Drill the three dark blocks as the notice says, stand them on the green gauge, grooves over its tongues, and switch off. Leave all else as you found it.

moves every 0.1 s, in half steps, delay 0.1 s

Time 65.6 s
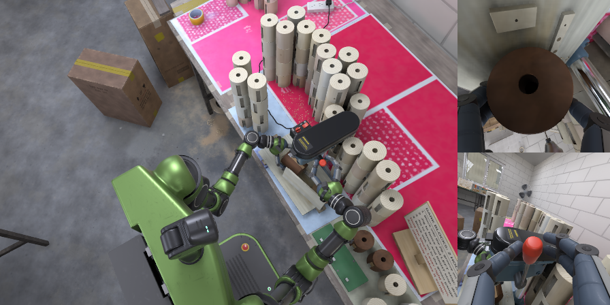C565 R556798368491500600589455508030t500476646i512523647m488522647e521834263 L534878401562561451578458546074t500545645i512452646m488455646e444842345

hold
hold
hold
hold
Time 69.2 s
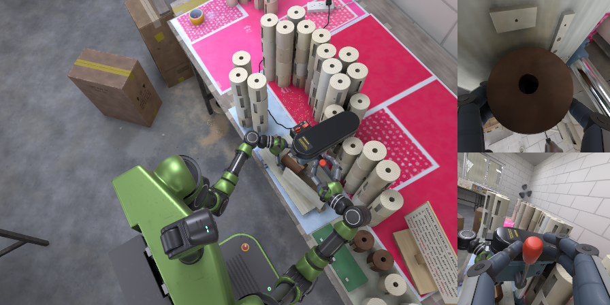C565 R556798368491500600589455508030t500476646i512523647m488522647e521834263 L534878401562561451578458546074t500545645i512452646m488455646e444842345

hold
hold
hold
hold
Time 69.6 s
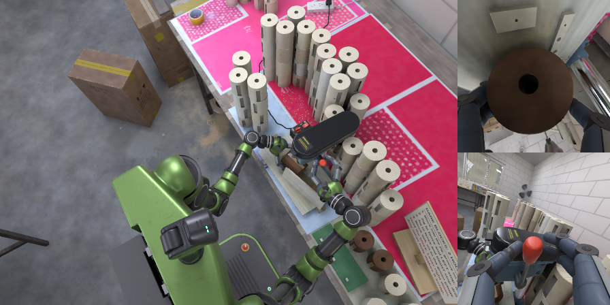C565 R556798368491500600589455508030t500476646i512523647m488522647e521834263 L534878401562561451578458546074t500545645i512452646m488455646e444842345

hold
hold
hold
hold
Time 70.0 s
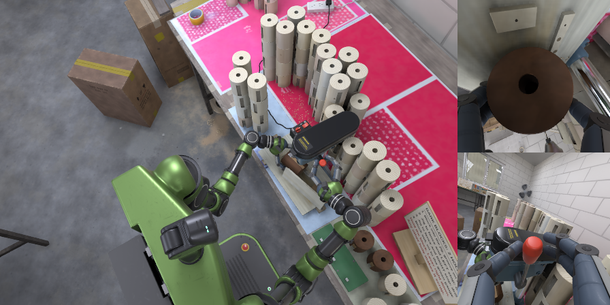C565 R556798368491500600589455508030t500476646i512523647m488522647e521834263 L534878401562561451578458546074t500545645i512452646m488455646e444842345

hold
hold
hold
hold
